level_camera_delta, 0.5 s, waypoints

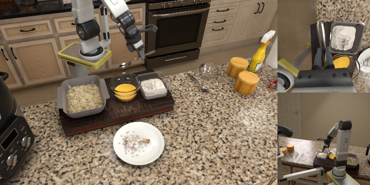R 13 502 824, 33 93 15, 45 -2 -89, 11. Camera 695, 0 66 75, 100 0 0

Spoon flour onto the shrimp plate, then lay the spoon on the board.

R497603541488498527489
